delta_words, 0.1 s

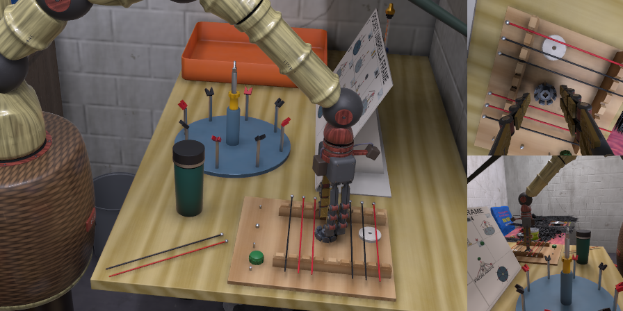R 237 917 1235, 0 100 0, 25 0 -97, 58. Camera 1831, 1 52 85, 100 -2 0

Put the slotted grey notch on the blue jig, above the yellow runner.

R left 1 down 16
